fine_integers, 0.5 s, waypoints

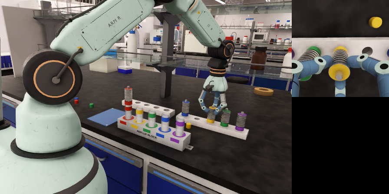R 517 -241 900, 0 1 -100, 51 86 1, 26, tips 0 -22 145, 18 10 144, -17 10 144. Base. Camera -284 -437 1205, 79 53 -31, 56 -83 2
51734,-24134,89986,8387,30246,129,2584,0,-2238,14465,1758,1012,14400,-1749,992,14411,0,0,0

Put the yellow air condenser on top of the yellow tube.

50954,-23340,95689,8387,30243,130,1123,0,-825,13805,57,13,13402,2,-7,13412,-58,20,-1
